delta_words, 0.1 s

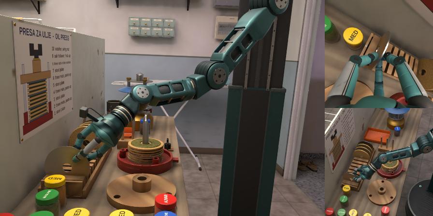R -225 298 741, -71 71 0, 0 0 100, 0, tips 0 -10 152, 5 3 151, -5 3 151. Base. Camera 374, 1 20 98, 100 -4 0

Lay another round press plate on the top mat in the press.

R up 12 tipaway 0 open 43t500532477i466480464m535480464 B500500500
